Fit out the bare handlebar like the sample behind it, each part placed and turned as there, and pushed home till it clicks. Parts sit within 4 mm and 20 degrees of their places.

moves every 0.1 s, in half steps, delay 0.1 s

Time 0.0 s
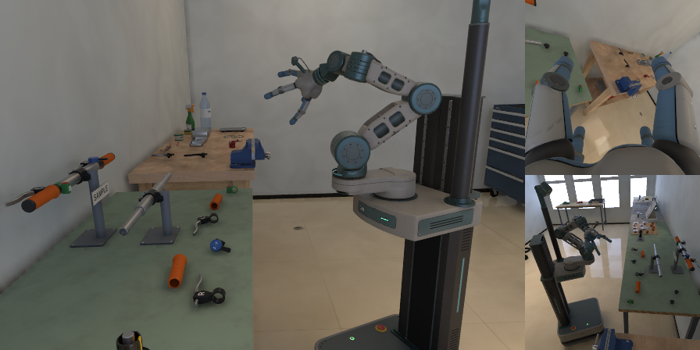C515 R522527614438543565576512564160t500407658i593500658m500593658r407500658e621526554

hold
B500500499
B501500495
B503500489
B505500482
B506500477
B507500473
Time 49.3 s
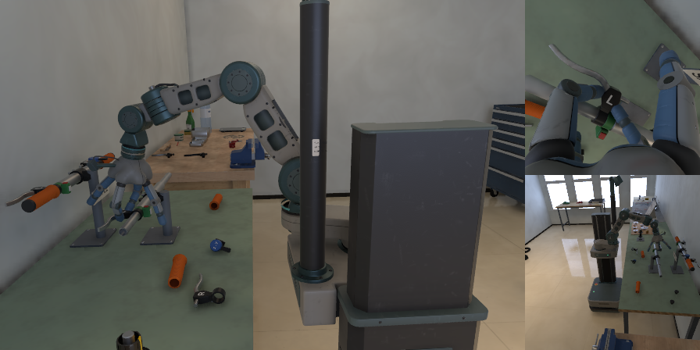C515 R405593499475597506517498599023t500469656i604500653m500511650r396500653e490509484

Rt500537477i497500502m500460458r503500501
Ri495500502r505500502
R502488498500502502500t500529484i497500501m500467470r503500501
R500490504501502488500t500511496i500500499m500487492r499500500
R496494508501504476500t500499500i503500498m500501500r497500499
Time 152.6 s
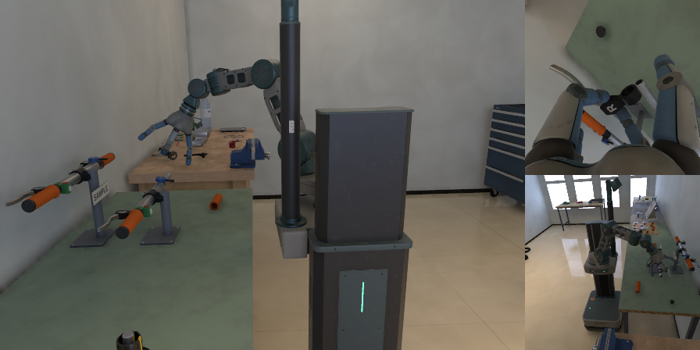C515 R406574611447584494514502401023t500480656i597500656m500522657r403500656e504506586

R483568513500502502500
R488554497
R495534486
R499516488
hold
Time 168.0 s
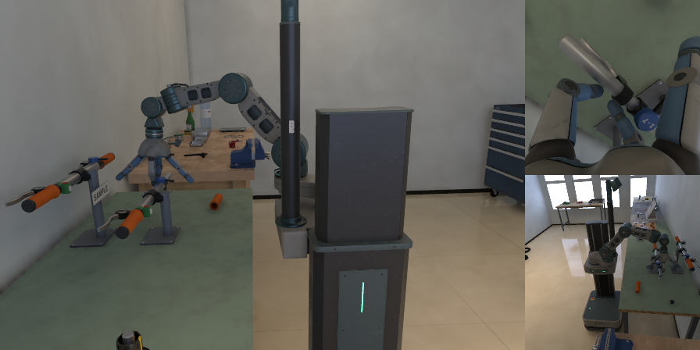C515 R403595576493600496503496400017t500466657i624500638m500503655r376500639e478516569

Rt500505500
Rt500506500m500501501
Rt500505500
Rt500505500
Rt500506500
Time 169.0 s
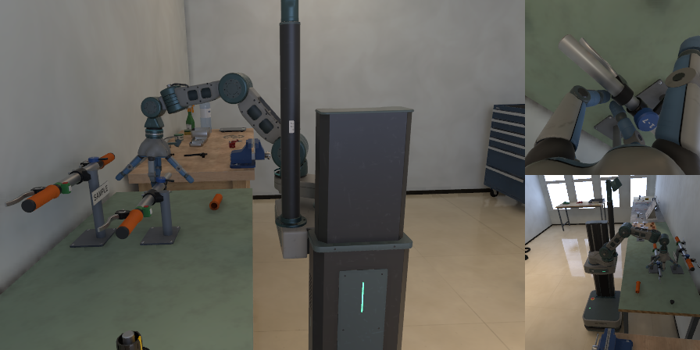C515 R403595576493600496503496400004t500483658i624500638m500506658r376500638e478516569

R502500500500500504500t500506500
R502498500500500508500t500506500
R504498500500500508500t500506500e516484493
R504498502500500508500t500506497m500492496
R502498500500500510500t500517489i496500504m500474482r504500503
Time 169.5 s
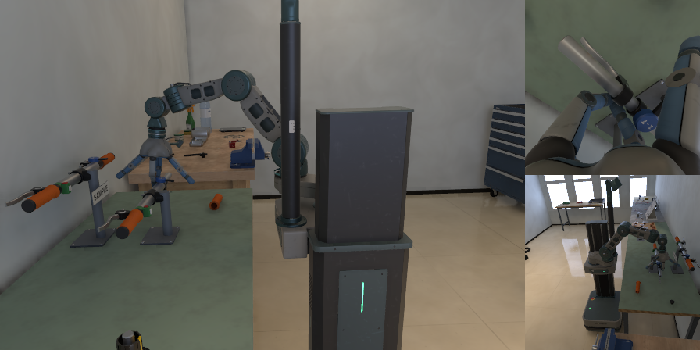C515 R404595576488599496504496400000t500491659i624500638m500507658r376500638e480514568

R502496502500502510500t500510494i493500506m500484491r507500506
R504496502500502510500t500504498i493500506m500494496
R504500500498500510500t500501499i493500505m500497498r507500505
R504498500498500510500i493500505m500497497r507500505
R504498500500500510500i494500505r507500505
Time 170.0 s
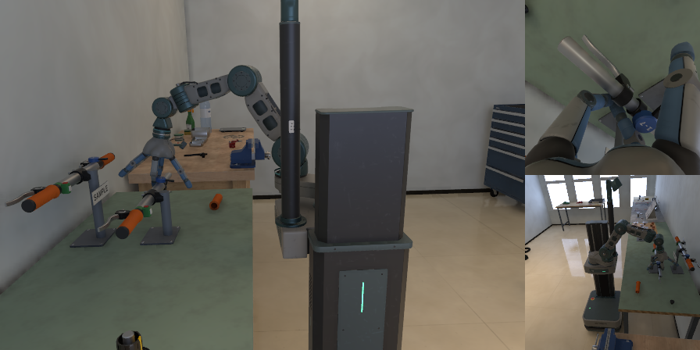C515 R404594576479598496503497400000t500491657i616500645m500506658r385500645e486510568

R504498500500500508500i495500504
R506498498500500508500i497500502
R508498498500498510500t500502499i502500498r501500500
R508498498500498510500i503500498m500497498r499500499
R510498500500498510500i500500499
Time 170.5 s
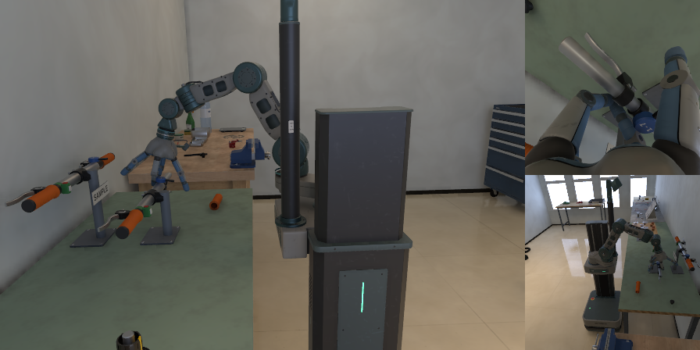C515 R404594577470595497503497400000t500490657i612500648m500506657r390500649e490508568

R510500500500498510500i499500501
R512500497498498510500i499500500
R514500497498498510500
R514500497500498510500
R516500497500496508500t500501498
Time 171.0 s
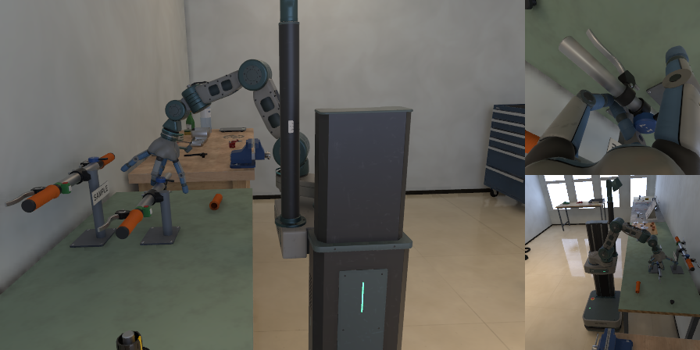C515 R403593577461592497502497400000t500490657i611500648m500506657r389500648e494506569

R516500497500496508500
R516502497500496510500t500501499
R514504497500496510500
R514506495500496510500m500499499
R516506495502496510500
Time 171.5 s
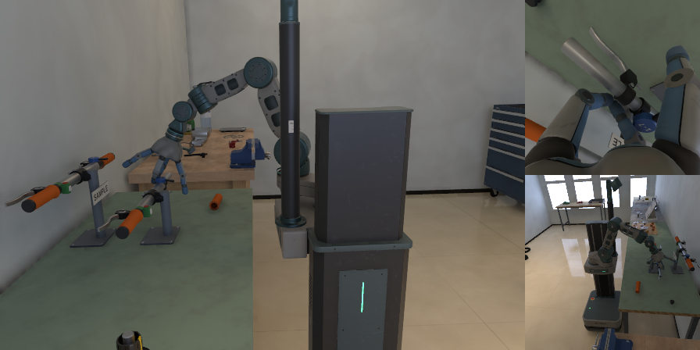C515 R404592577453588496501497400000t500489657i612500648m500505656r389500648e498504569

R516506495502496508500
R516506495502496508500
R516508495500496510500
R518508495500496510500
R518508495502496508500
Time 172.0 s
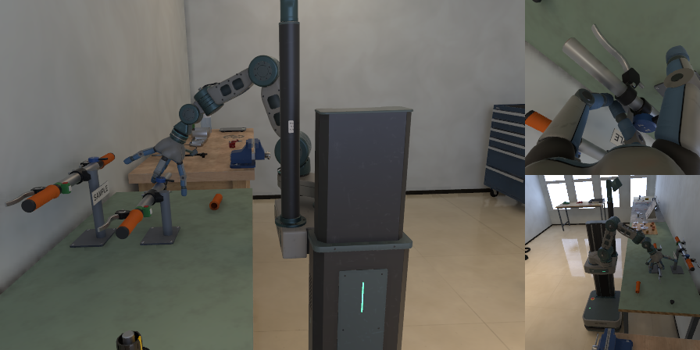C515 R404592577445584497501497400000t500489657i612500648m500505656r389500648e502503570

R516508495502496508500
R516510493502496508500
R516510493502496508500m500500499
R514510493502496510500
R512510491502496510500t500501499
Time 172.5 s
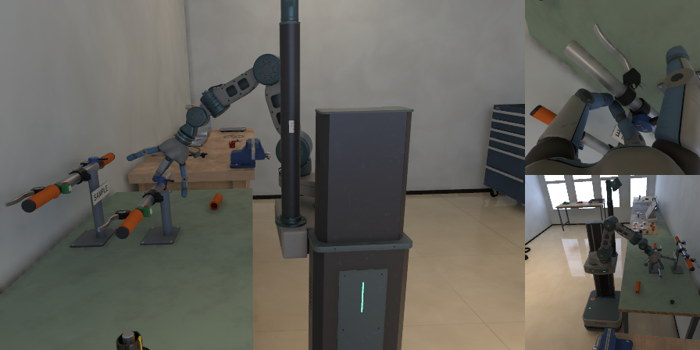C515 R405591578438579497501497400000t500489657i612500648m500504655r389500648e506502570

R512510491502496508500
hold
R510512492502496502500m500501500
hold
hold
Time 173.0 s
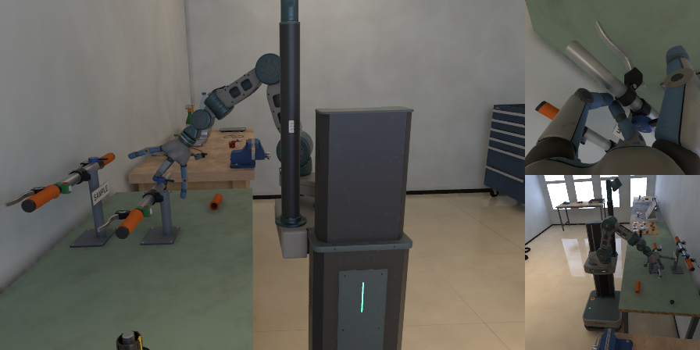C515 R405590578434575497502497400000t500488657i612500648m500504655r389500648e508502571

R510512492502496502500
R512510491502498506500
R512510491502498508500
R512510491502498508500
R512510491502496510500
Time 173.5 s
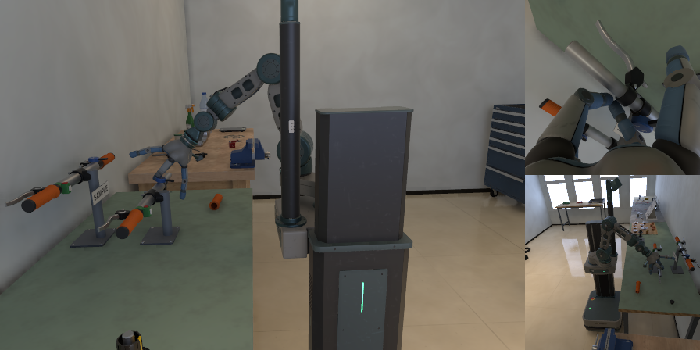C515 R405590578430571497501497400000t500488657i612500648m500504655r389500648e509502571

R512510491502496510500t500501499m500502500
R512512491502498508500
R510512490502498508500
R508510490502498508500
R508510490502498508500
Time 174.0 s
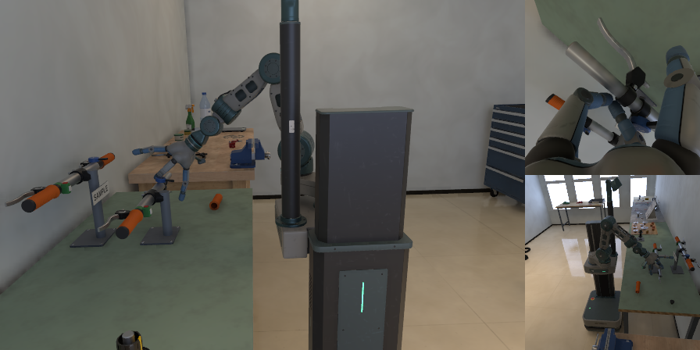C515 R406590578424565497501497400000t500488656i612500648m500503654r389500648e510501572

R508510490502498510500
R508510490502498510500
R508510492502498508500
R508510492502498508500
R508510490502498508500
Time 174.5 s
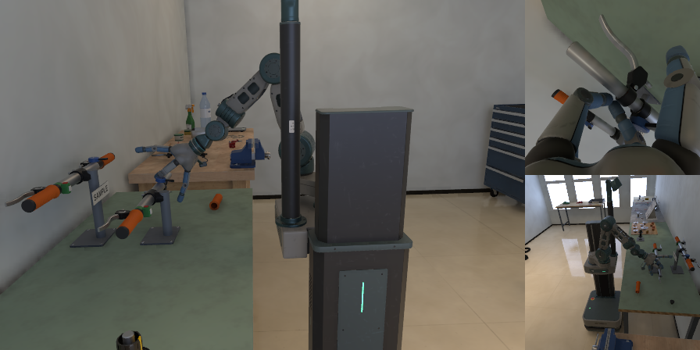C515 R407589578418557498501498400000t500488656i612500648m500504654r389500648e511502572

R508510490502498508500
R508510492502498508500t500501500m500503501
R508510492502498508500
R506510492502498510500
R504508490502498510500
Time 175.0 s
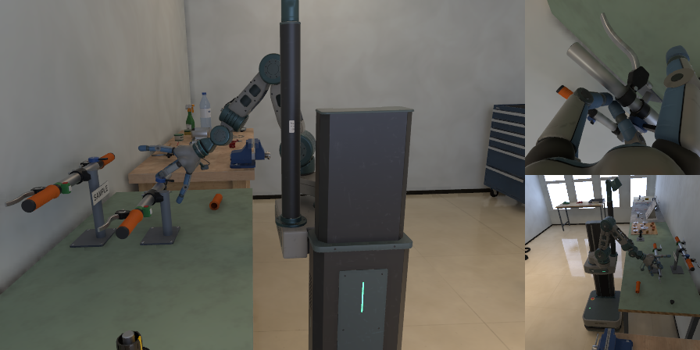C515 R408589578414550498502498400000t500488657i612500648m500503654r389500648e510502574

R502508490502498508500
R504508492502500508500
R504508492500500510500
R504508492500498510500
R502508492502498508500
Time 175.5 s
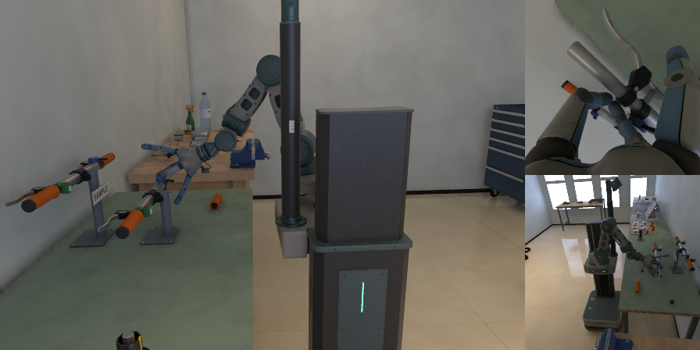C515 R408589578409542498502498400000t500487657i612500648m500503654r389500648e508503575

R502508492502500508500
R502508490502500510500
R504508492500498510500
R504508492500498508500
R504508492502500508500
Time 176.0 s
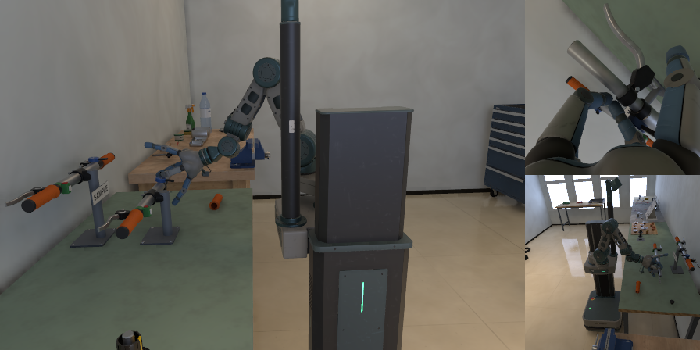C515 R408589578406534498502499400000t500488657i612500648m500504654r389500648e505505578

R502508492502500510500
R502508492500500510500
R502508492500500508500
R500506492502500508500t500502499m500502501
R500506494502498510500
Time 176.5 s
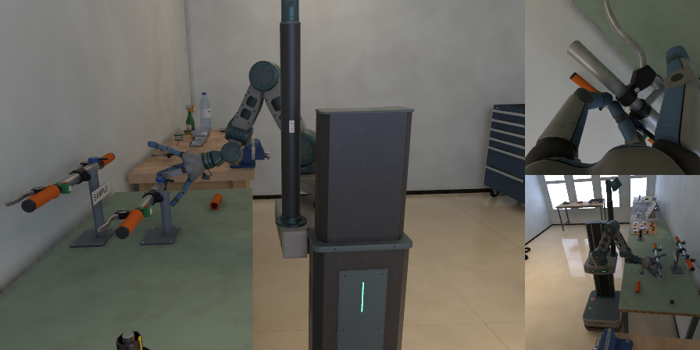C515 R409588578403525498501499400000t500487657i612500648m500503653r389500648e502507580

R502506494502498510500
hold
hold
R498504494500500500500
hold
hold
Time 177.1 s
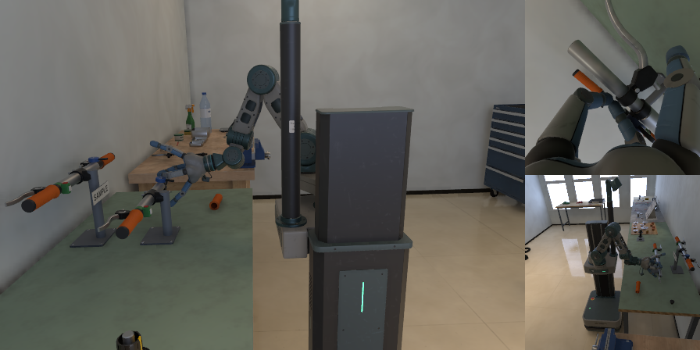C515 R409588578402520498502499400000t500488657i612500648m500503654r389500648e500510582

hold
Re506500492
Re511502484
hold
Re509504488
Re513506487
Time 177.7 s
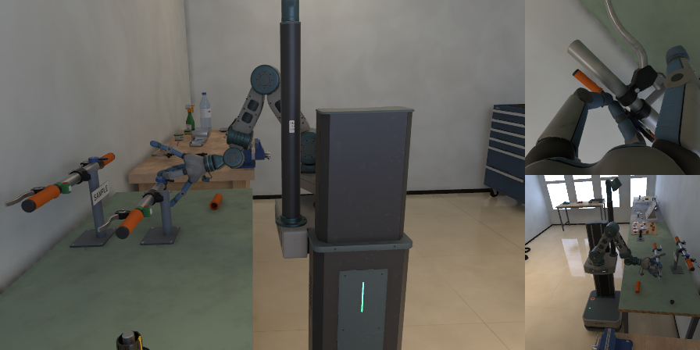C515 R409588578402520498502499400000t500488657i612500648m500503653r389500648e502510581

Rm500503502e516508489
hold
hold
R497508488500504498500
R499508478500508498500m500503501
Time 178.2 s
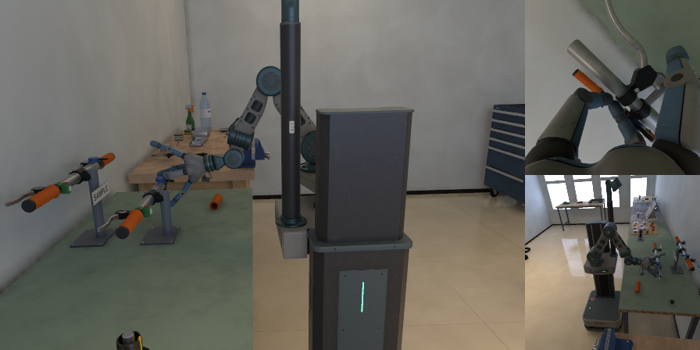C515 R409588578402520498502499400000t500488657i612500648m500503654r389500648e506511580

R499508466498508498500t500501499e489510438
R496506458498506498500e510526444
R496504454498506500500m500510505e498526444
R488504453m500511506e486518449
R488506455t500505498m500514507
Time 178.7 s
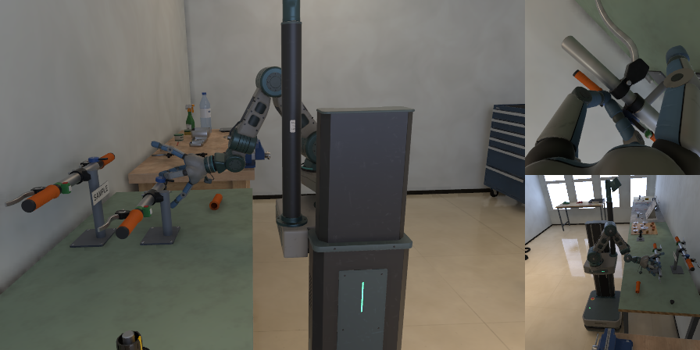C515 R411588575402521504495498400000t500483658i612500648m500494648r389500648e506512570

hold
R485508469
R483510479t500507497
hold
R487512479t500506498m500520513r499500500
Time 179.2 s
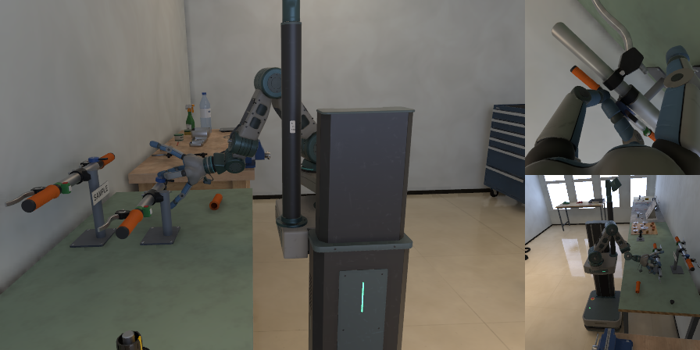C515 R411587571402520504495498400000t500481659i612500648m500489643r389500648e506512567

R488512464t500502498i504500497m500525514r495500497
R488512448t500495499i509500493m500534515r490500493
R487514438500500496500t500492499i512500491m500539515r489500491
R487516440500500492500m500544519
R488520456497500488500t500499499m500544519
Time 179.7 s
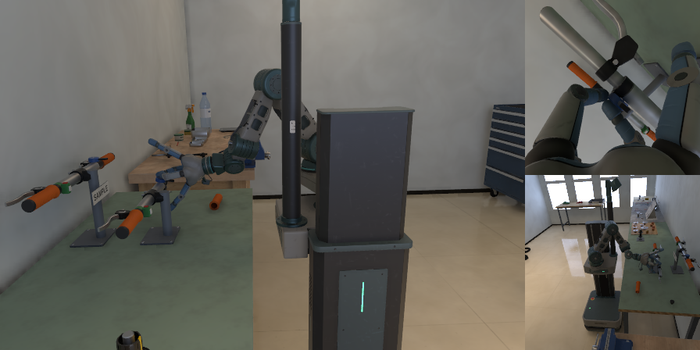C515 R410586565402520505495499400000t500475658i619500642m500494641r380500642e506513562

R484524461497498484500t500504497i501500499m500529515
R485518469497498484500t500521491i498500502m500489495r501500501
R491510474497498484500t500539480i495500504m500456472r504500504
R493508474497498484500t500550468i493500506m500446452r507500506
R493508468495498484500t500546469i493500506m500463463r507500506
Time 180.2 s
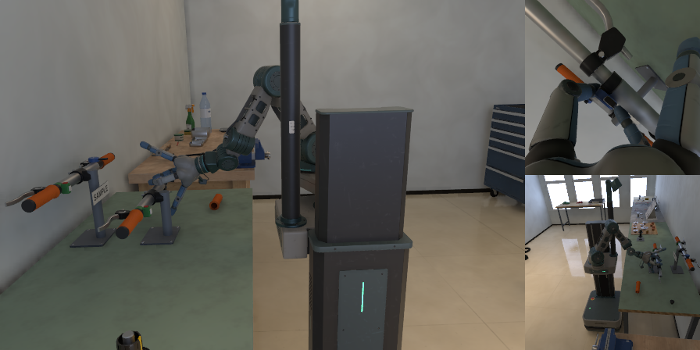C515 R407589562405531506493501400021t500468658i622500640m500508649r378500640e507510562

R498508466495498486500t500542472i493500505m500473474r507500506
R500508464498496490500t500539475i493500505r507500505
R504508462498496494500i493500505m500474474
R511508469498498498500t500532479i493500505m500476476r504500503
R518504489496500504500t500528482i493500505m500482482r506500504
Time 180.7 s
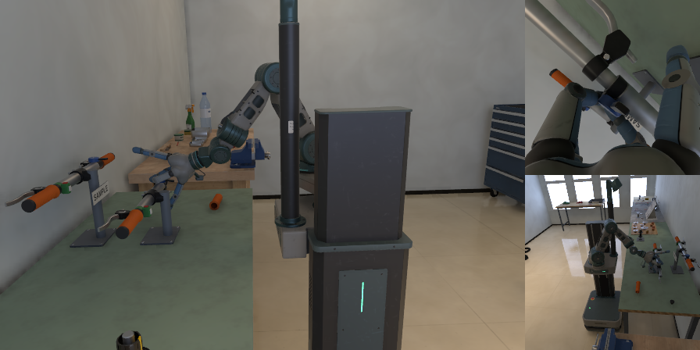C515 R404590563408539505494501400000t500483651i611500648m500494642r389500648e508508566

R518504505498500506500t500526485i494500503m500484486
R518506505t500522488i498500501m500487489r502500501
R516506501500504500500t500517491i499500500m500491493r501500501
R516506499t500512494i496500502m500496497r502500501
R514506499t500507497m500502501
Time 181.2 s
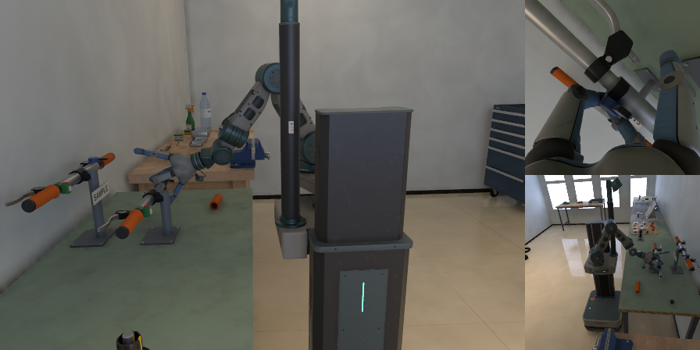C515 R404589564407536503497500400000t500485653i605500653m500497645r393500652e508509567

R514506499t500503499i495500502m500507504r501500500
Rt500499500i496500502m500510506r502500501
R512506502500504500500t500504498i499500500m500499500r501500500
R512502505498502508500t500517489i504500498m500479482
R512502509499498514500t500530478i504500498m500463460
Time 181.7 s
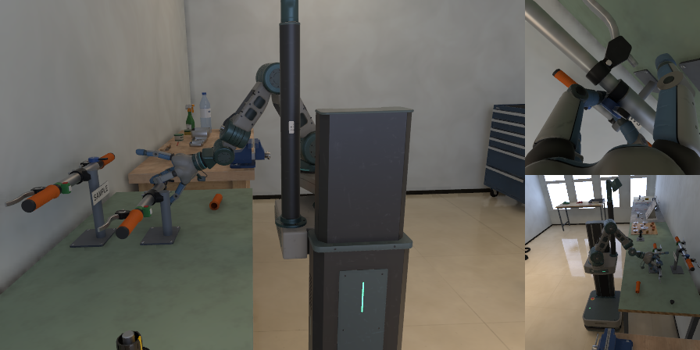C515 R406590565407536504495500400004t500483654i599500655m500506650r396500653e508509567

R518504511499486514500t500530477i501500500m500463458r503500501
R525504513499480512500t500529478i498500501m500465463r504500502
R525502519i496500502r504500502
R525502521t500526480r503500502
R523502521t500526480m500463461r503500501
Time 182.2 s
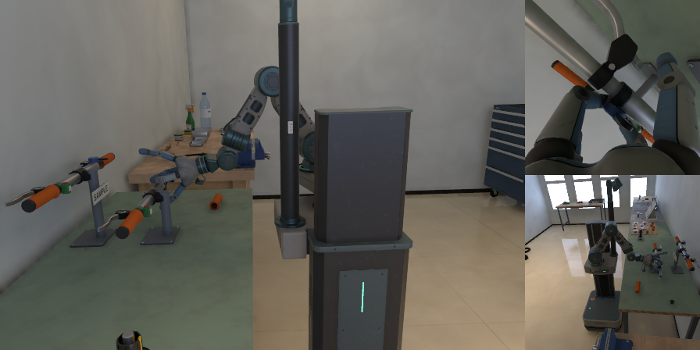C515 R405589565403525494506498400000t500490651i600500655m500504650r400500654e506511573

R525502521
R525502521
hold
R525502517
R528500505t500526479i499500500m500462459
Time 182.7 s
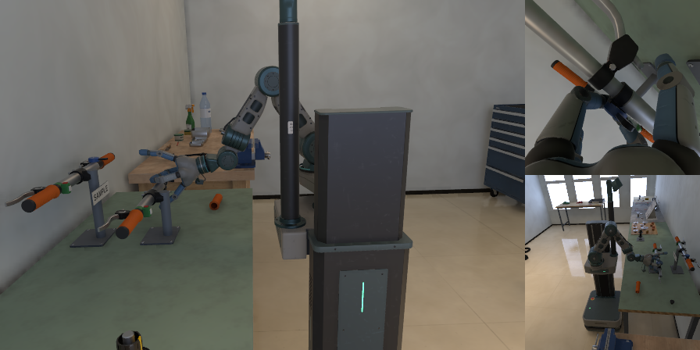C515 R405589565403525493506498400000t500490651i598500656m500504651r403500656e507511573

R530498495
hold
R530500499500500500500
R532500505
R532500509500500504500
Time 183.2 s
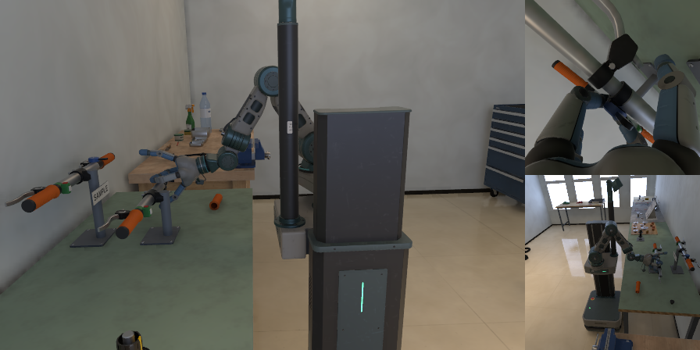C515 R406589565403525494505498400000t500489652i597500656m500504650r403500655e507511572

R535500512499500512500
R537500516499500516500
hold
R537500516
hold
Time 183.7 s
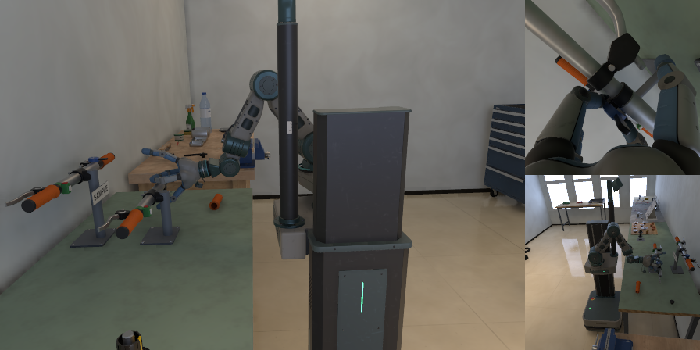C515 R406589565402516493507498400000t500490652i597500656m500504651r403500655e503514572

hold
R528500507t500519487m500471475
R520500501500500500500t500505497m500492495
R514500499t500499500m500502500
R508500502t500497499m500503499
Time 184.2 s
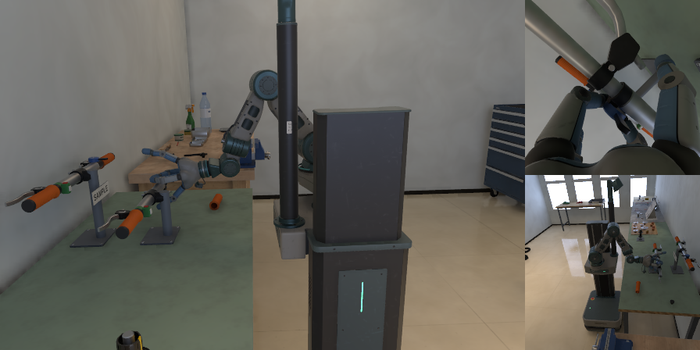C515 R406589565401516493507498400000t500488653i597500656m500505652r403500655e503514572

Rt500494500i503500498m500509500r497500498
R504500502t500476503i513500493m500527503r487500493
Rt500466503i515500491m500537503r480500488
Rt500477503i519500488m500528503r482500489
R500498498t500493501i515500490m500513501
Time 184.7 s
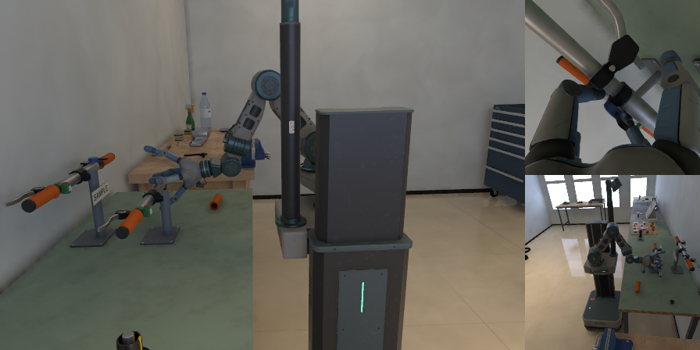C515 R407589566402516493507498400047t500464656i607500650m500530656r392500650e503514572

Rt500502501i511500492m500502501r493500494
R500496500i506500495m500499501r494500495
R500496502r495500496
R500496502
R500496502
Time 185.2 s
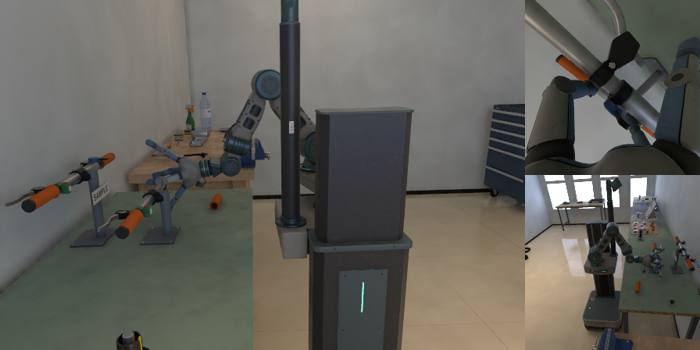C515 R407588565402516493507498400066t500457657i623500639m500543657r377500639e503514572

R500494502
hold
hold
hold
R502494500500500492500
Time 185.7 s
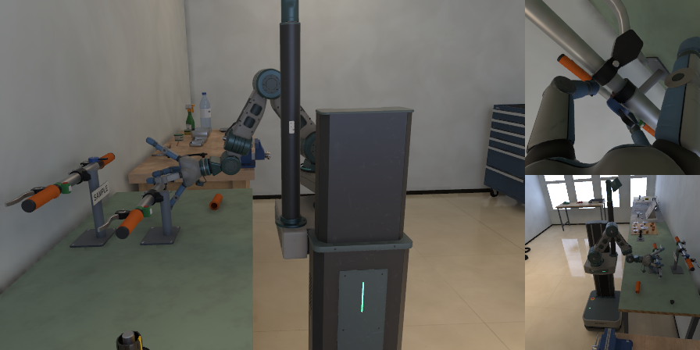C515 R407587565402516493507498400066t500457657i624500639m500543657r376500638e504513572

R506488502501500484500
R508484502501500478500
R508484502501500476500
R506482502501500476500
R508482502501500478500
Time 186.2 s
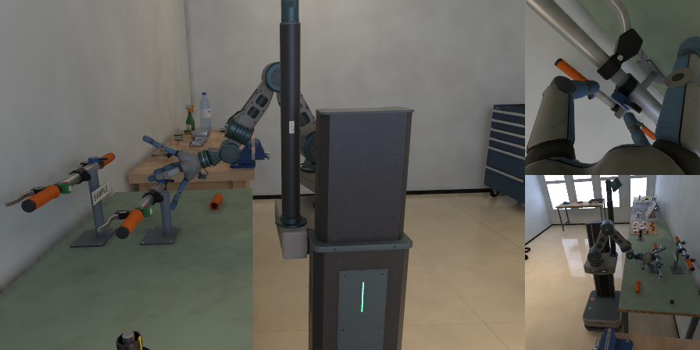C515 R408585566405530493506497400066t500457657i624500639m500543657r376500638e513508575

R508484500501500478500
R506484500501500476500
R506484502501500476500
R506484504501500476500
R506484502501500476500
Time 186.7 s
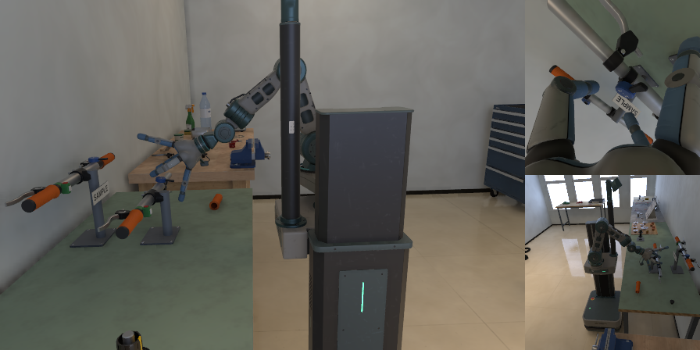C515 R410581566413549494505497400066t500457657i624500639m500543657r376500638e522503576

R506484504499500476500
R505486514495504476500
R503486526491508472500
R500492538487514467500
R496500544484520463500
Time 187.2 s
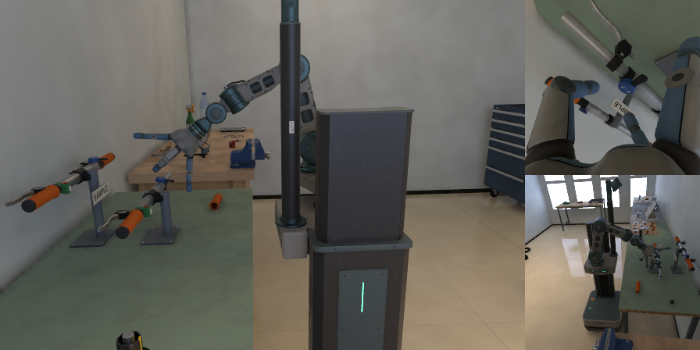C515 R412578569427568494501492400066t500457657i624500639m500543657r376500638e524502577

R494506544484522461500
R494510542484524461500
R496510540486526461500
R494512538490526460500
R494512536492528460500
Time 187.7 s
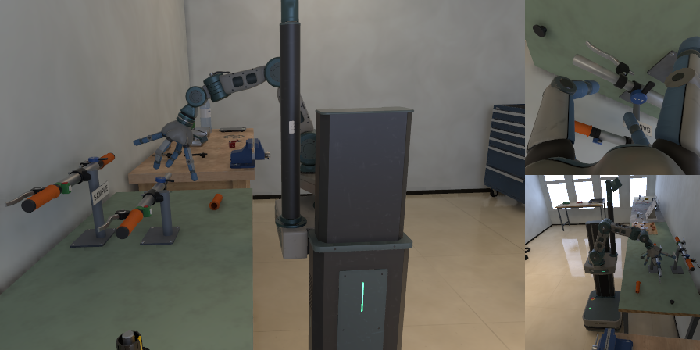C515 R411579581453588495476481405066t500457657i624500638m500543657r376500638e512505579

R494514536492528460500
R494514538494528462500
R492516538496526462500
R491518534499524468500
R493518530501520474500
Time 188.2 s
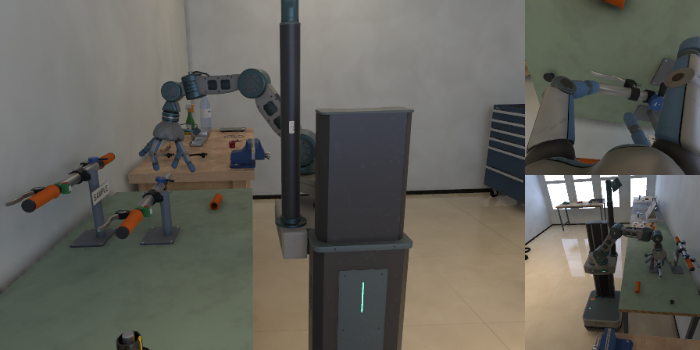C515 R411583591486599496447489416066t500457657i624500638m500543657r376500638e490514581

R497516524501516480500
R497514518501512484500
R496510508
R498502502502502498500
hold
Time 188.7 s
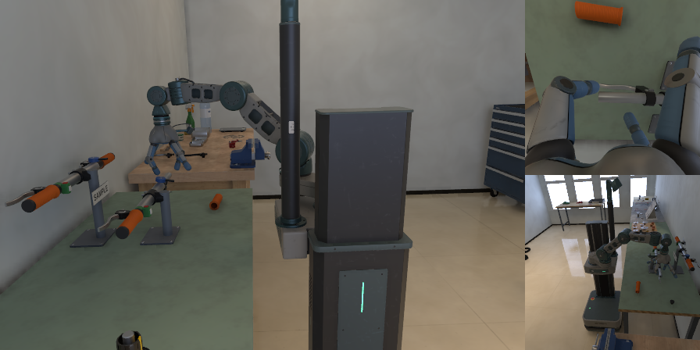C515 R410587597503600497436499424066t500457657i624500638m500543657r376500638e478522582

hold
hold
R500500500t500493502i496500503m500507502r504500503
Rt500476504i487500510m500524504r513500510
Rt500464502i477500515m500540502r523500515
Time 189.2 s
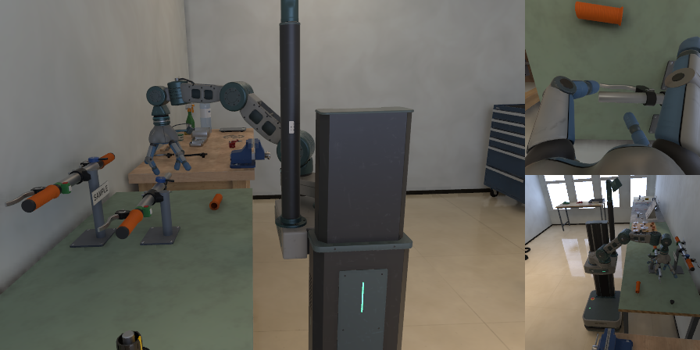C515 R410587597503600497435500424069t500456658i623500639m500544658r377500639e478523582

Rt500460498i475500515m500542498r525500515
Rt500472496i481500510m500530496r519500510
Ri490500505
hold
hold
